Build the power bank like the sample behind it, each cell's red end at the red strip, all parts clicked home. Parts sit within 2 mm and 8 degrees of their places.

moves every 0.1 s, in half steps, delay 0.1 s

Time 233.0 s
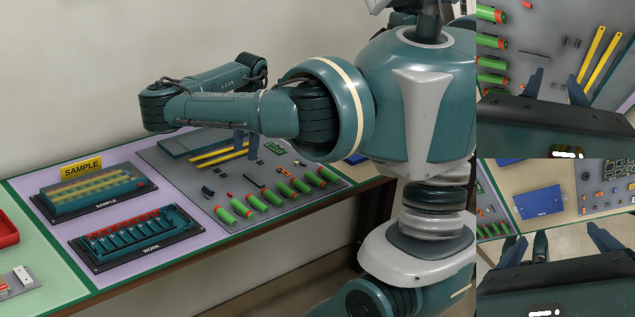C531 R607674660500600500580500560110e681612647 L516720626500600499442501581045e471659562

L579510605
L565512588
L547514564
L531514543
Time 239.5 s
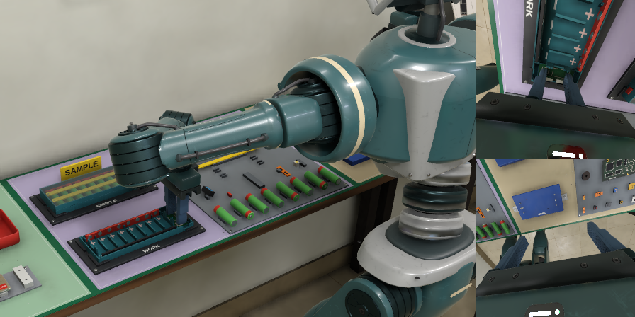C531 R607674660500600500580500560110e681612647 L477729571501600500441501581032e466650500

R495500502
hold
L500532500
L500518500
L500504500500500500510
L500500500500500500506
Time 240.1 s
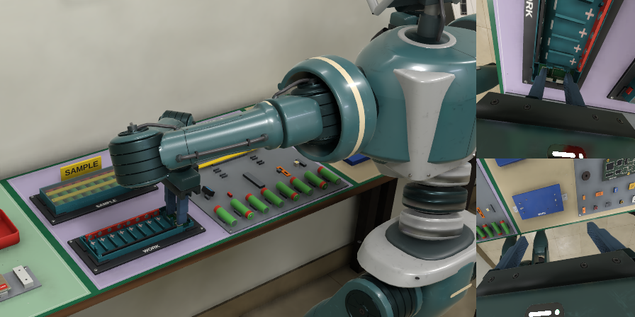C531 R607674660500600500580500560110e681612647 L477729571501600500441501581032e466650500

hold
hold
hold
hold
hold
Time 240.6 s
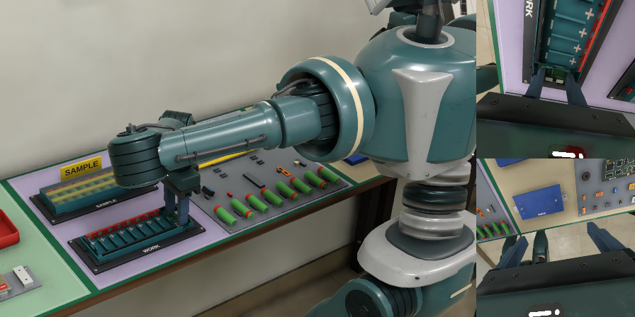C531 R607674660500600500580500560110e681612647 L477729571501600500441501581038e466650500

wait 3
L501478498
L502460501500502500500
L516460514500512500500
L532472531500522500490
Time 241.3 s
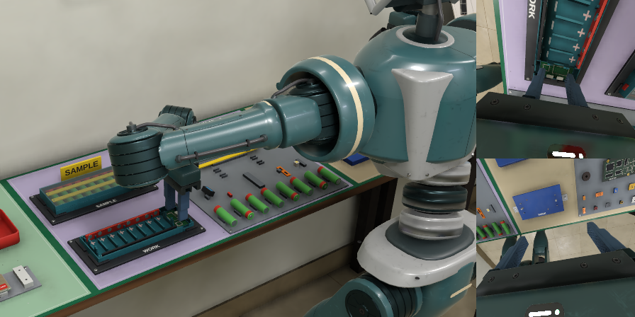C531 R607674660500600500580500560110e681612647 L477725571501600500442501581038e466649499

L551482546500536500500
L567488560500548500500e479512578
L582490574500554500500
L589492579500554500500
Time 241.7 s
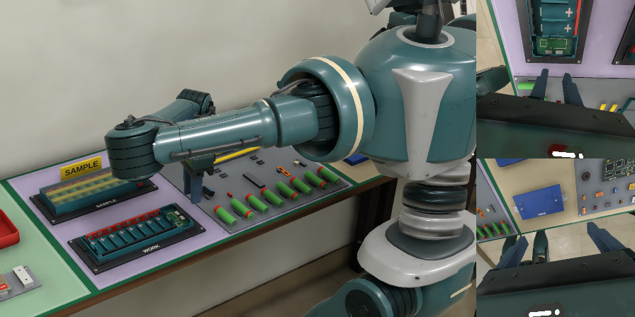C531 R607674660500600500580500560110e681612647 L489720581500600500468500595028e462652516

L594496582500554500500
L593498584500554500500
L597498585500554500500
L593500584500552500500e532512630
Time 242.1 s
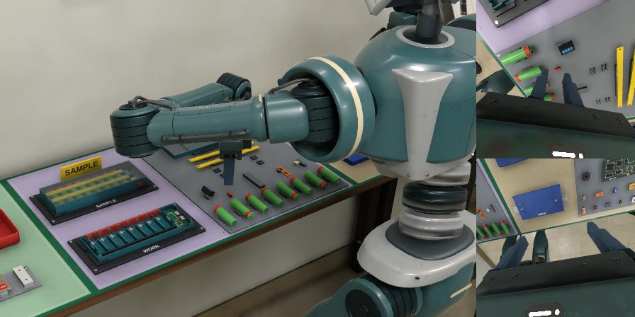C531 R607674660500600500580500560110e681612647 L509719599500600499508501600028e463657543

L595502584501554498500e542506626
L595504584501554498500
L596506583500554500500
L592510581500554500500
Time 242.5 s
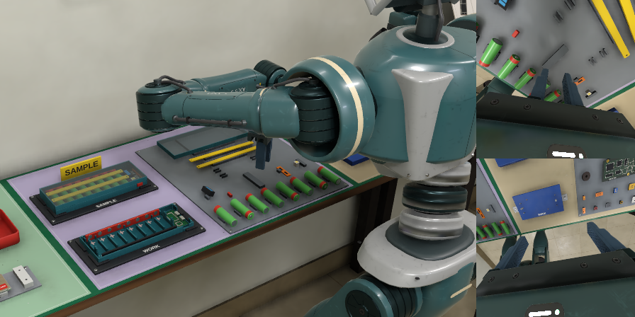C531 R607674660500600500580500560110e681612647 L526720614500600499541501591028e471658563

L575512566503550499500
L558512551503546499500
R500500500 L536514532501532498500
L522514519501520498500
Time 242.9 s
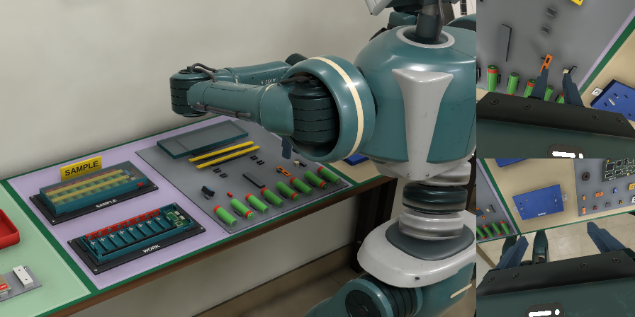C531 R607674660500600500580500560110e681612647 L543722628500600499571501570028e485660581

L509510509
L503502504502502501500
L500500500
hold
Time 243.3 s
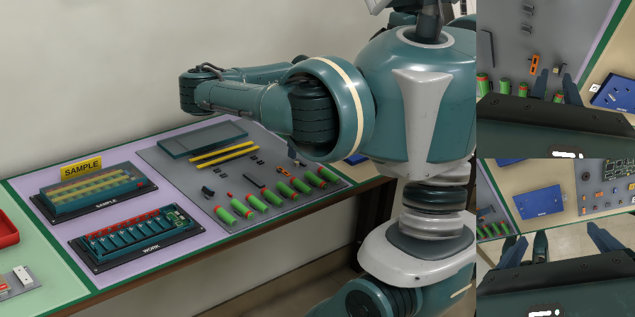C531 R607674660500600500580500560110e681612647 L546724631500600500578500563028e488660584

L498502499500500500490
L500514500
L500524500
L500528500
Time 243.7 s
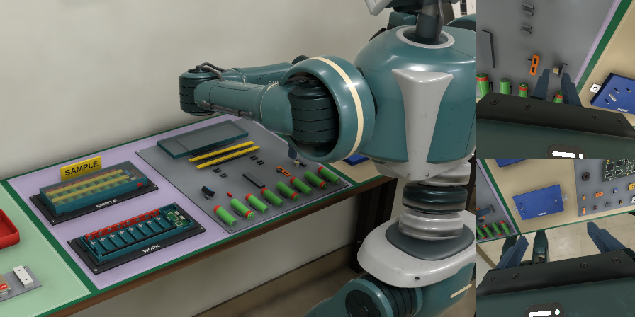C531 R607674660500600500580500560110e681612647 L546725631500600500578500563018e488662584

L500524500
L500514500
hold
hold
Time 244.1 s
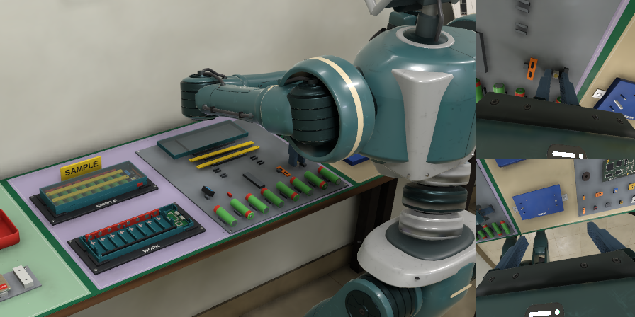C531 R607674660500600500580500560110e681612647 L546729631500600500578500563018e488663583

L500500500500500500482
hold
hold
hold
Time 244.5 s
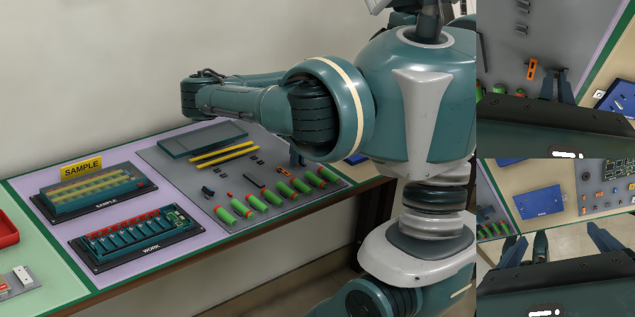C531 R607674660500600500580500560110e681612647 L546729631500600500578500563009e488663583

hold
hold
L500478500
L497460496500498500500
L484458486500488500500
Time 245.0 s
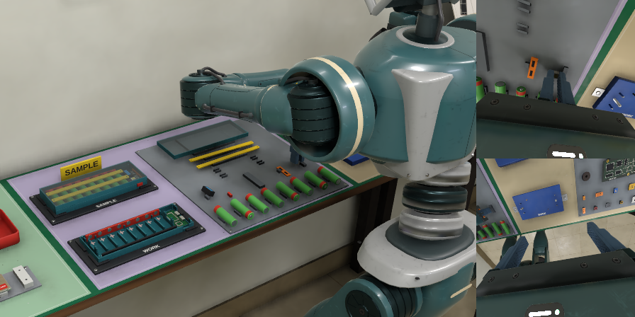C531 R607674660500600500580500560110e681612647 L546726631500600500578500563009e488663583

L470470470498476499500
L450480452498462499500
L435486436500452500500
L420490421500446500500e432490410
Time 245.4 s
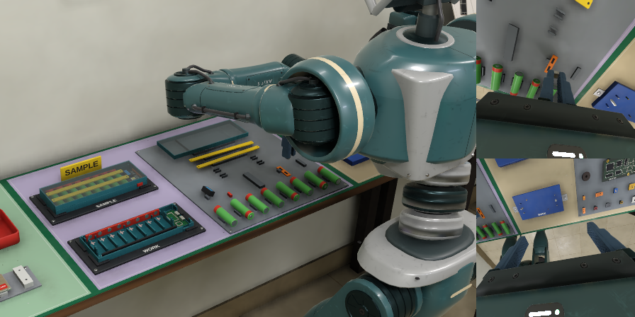C531 R607674660500600500580500560110e681612647 L536720622500600500559500581009e478660573

L411492412500446500500
L408494408498448499500
L408498408498448499500
L407500410497446501500
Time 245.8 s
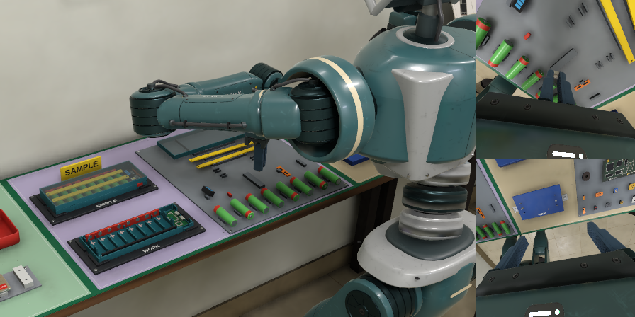C531 R607674660500600500580500560110e681612647 L517719603501600500524500597009e465657548

L407500410499446502500
L408502408500446500500e489474360
L407504407500446500500e501468357
L406508409498446499500e514468363
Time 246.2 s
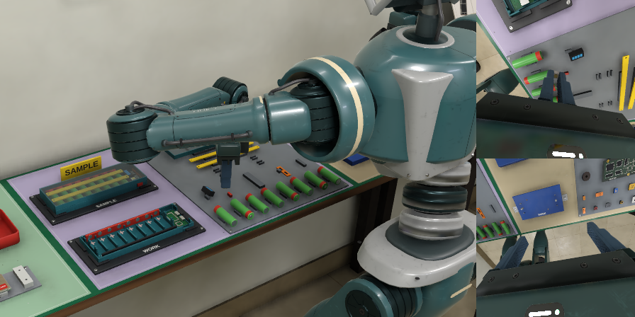C531 R607674660500600500580500560110e681612647 L497719584501600500484500599009e462652518

L411510412498448499500
L426512428499448502500
L446512446499454502500
L463512465499466502500
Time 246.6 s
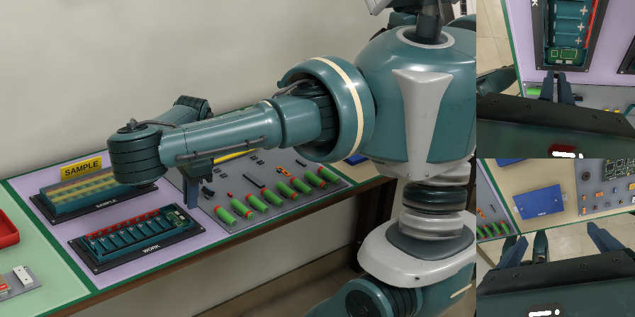C531 R607674660500600500580500560110e681612647 L482722568501600500449500586009e467647497

L477512478500480500500
L487510490
hold
hold
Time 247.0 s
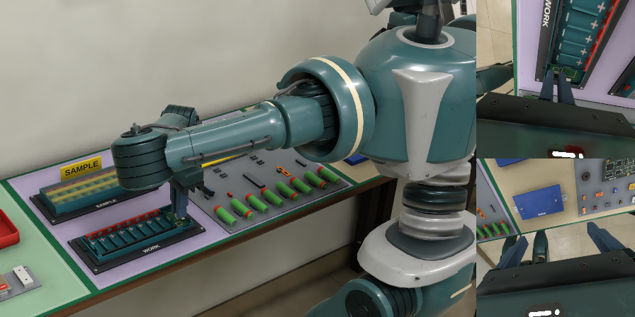C531 R607674660500600500580500560110e681612647 L479724566501600500442500581009e468647494

hold
hold
hold
L502500501
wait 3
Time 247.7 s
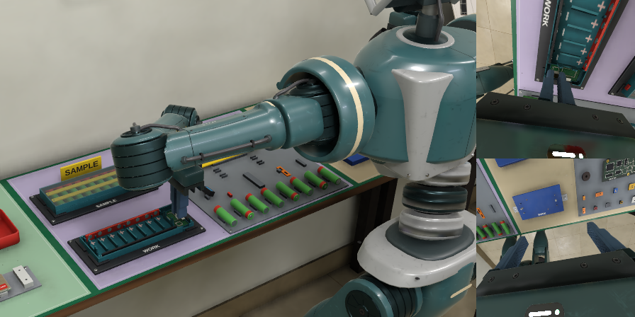C531 R607674660500600500580500560110e681612647 L479724566501600500442500581009e468647494

L500512500
L500522500
L500522500
L500514500500498500510
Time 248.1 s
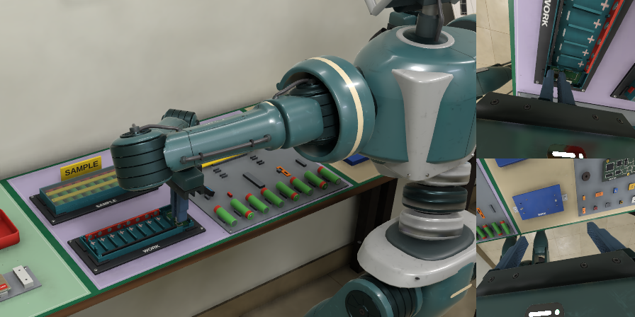C531 R607674660500600500580500560110e681612647 L479727566501600500442500581009e468648495

L500508500500498500505
L500502500
L503494499
L499488502
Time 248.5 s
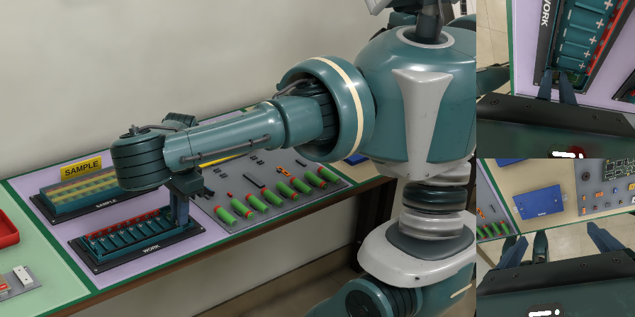C531 R607674660500600500580500560110e681612647 L479727566501600500441501581014e467648495

L494490508
L489498515
L490508511
L496516505
